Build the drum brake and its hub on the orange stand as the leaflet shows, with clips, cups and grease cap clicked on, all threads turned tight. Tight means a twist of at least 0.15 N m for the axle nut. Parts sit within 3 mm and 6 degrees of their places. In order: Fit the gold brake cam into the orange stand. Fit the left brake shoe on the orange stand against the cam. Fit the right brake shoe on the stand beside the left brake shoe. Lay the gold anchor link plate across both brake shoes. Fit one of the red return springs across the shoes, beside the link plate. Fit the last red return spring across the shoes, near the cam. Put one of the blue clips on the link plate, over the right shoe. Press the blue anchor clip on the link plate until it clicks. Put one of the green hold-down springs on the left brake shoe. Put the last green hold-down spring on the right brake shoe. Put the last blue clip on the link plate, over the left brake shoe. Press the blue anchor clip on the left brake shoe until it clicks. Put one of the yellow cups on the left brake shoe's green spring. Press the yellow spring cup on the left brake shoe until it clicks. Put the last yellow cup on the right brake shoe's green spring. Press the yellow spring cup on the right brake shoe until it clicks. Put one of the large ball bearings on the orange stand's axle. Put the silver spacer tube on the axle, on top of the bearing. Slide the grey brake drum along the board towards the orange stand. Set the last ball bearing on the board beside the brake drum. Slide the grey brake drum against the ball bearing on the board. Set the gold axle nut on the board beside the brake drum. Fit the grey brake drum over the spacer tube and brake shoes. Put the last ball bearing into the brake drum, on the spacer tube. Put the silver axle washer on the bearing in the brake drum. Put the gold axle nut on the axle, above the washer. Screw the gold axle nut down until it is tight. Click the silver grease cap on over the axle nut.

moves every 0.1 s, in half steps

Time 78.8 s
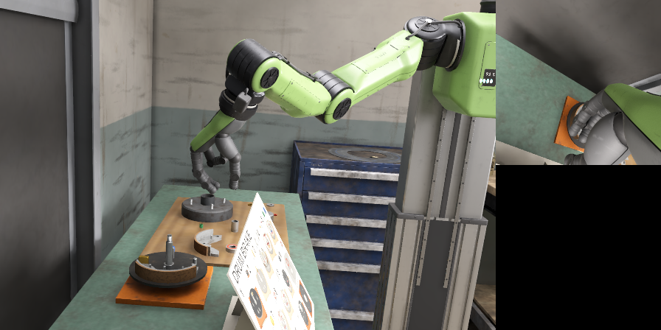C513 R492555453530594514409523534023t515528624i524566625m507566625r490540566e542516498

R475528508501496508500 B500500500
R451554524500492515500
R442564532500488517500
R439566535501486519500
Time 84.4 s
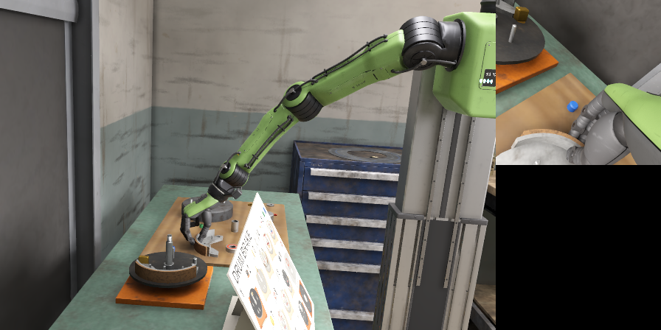C513 R469630570500600500402500480004t515537624i523556625m507555625r490540561e540526581

Rr500500497
R500496500t501514495i499494498m499493497
R500484500502504499500t500512496r500501497
R496466500t500510496i499495498m499494497
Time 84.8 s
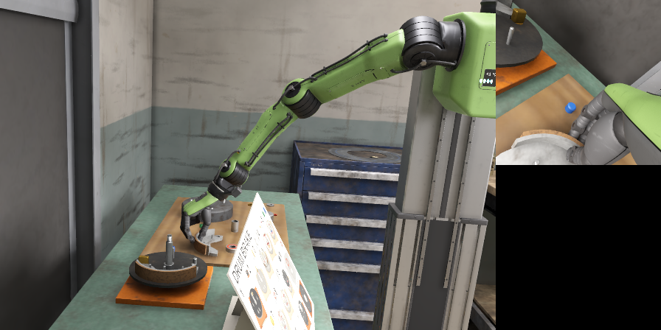C513 R469628570501600500402501481004t515536624i523556625m507555625r490541558e539524582

R473444496510494503500t500509497i499496499r500501498
R445426492520484512500m499495498r500501499
R425422484528484523500t500511496r500501499
R417426479535490535500m500496498r500501499
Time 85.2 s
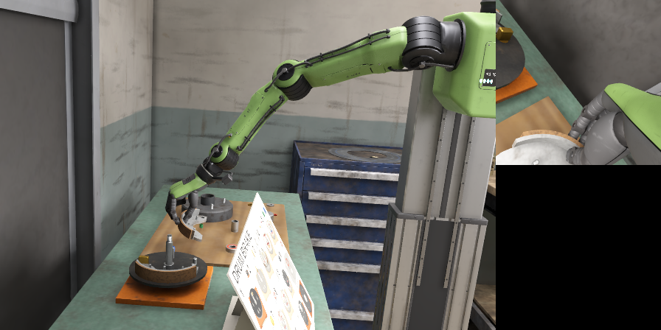C513 R455613568487598517404492472005t515536624i523556625m506554625r490542556e531512579

R418426478538496543500i500496499
R424422481537500545500t500510497
R434418485537506544500
R444412488537510544500
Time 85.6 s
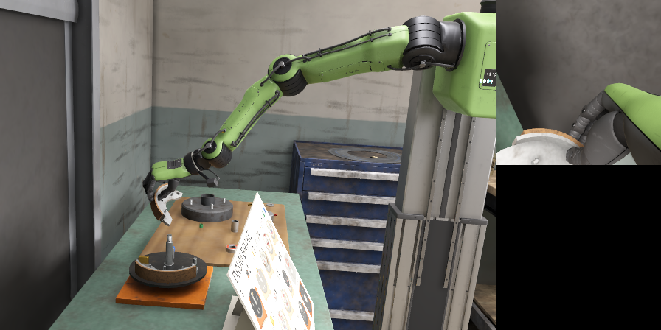C513 R440598566461583540409473468005t515536624i524556625m506555625r490543556e527509572

R455406490538516543500
R467402492538522541500
R485400489534528538500t499509497
R504400483533532534500m500497499
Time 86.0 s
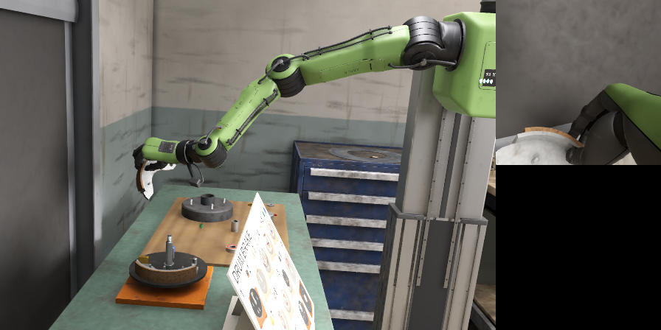C513 R432573564449551569416452474005t516536624i524556625m506554625r490543556e525509566

R532414468526540526500
R557430449514548518500
R573460430500544506500
R578488415487536494500t498508498
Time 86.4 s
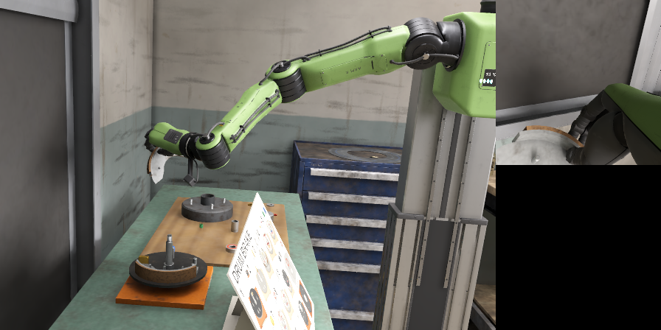C513 R443561555466541585417445493005t516536624i524556625m507555625r490543556e525512558

R576504403480526487500t498507498i499496499
R569510397474516484500
R561512394472508483500i499497499m500498499
R554510393470504484500t498506498m500499499r500500501
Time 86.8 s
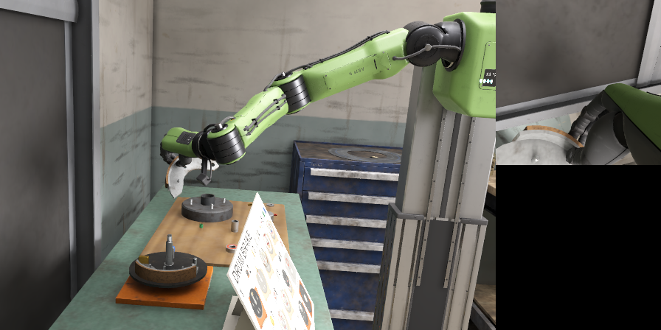C513 R458563533483558579411456514005t515535624i523556626m507554625r490543556e527519549

R551504390468500485500
R548496387468496485500i500498499r500500502
R546488387468494485500t499507498
R546482387469492486500t500508498i500497499
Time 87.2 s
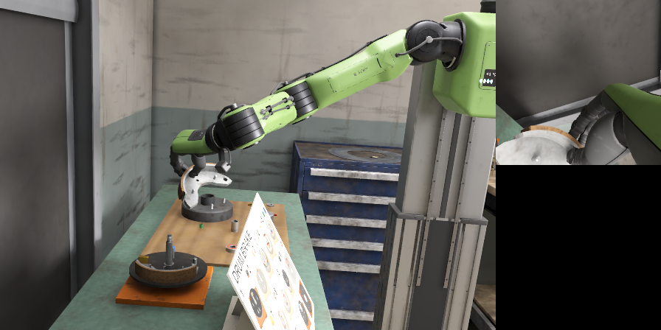C513 R470563504490579561406472521006t514535624i524557625m507555625r490543557e529524539

R544474388468490489500t500509497i499496498m499497499r500500499
R542466389468488489500
R541460391468488491500t500509497i499495498
R539456397468488491500t501511497m500496499
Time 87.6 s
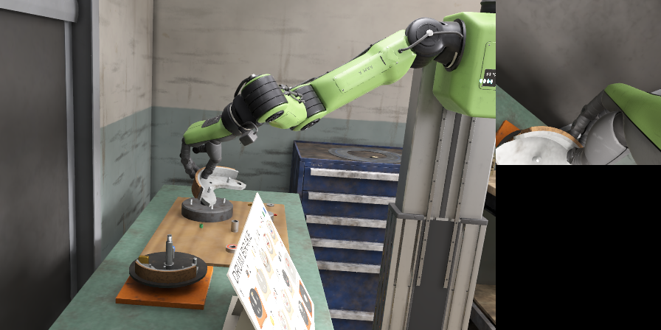C513 R479556480493592539403484518005t514536624i523556625m506555625r490543556e533526527

R535454409472488494500t501512496i499494498m500495498
R530456424475490497500r500500499
R526458436478492498500
R525460443480492497500t501510497
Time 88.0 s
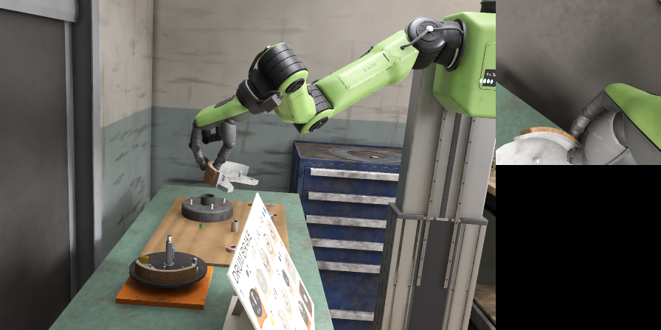C513 R486547463493597521401490513005t514536624i524556625m506554625r490543556e535525518

R524458446481492497500
R523458450484492498500m500496498
R515472468489494500500t501510497i499495499
R506490489496498500500i499496499m500497499
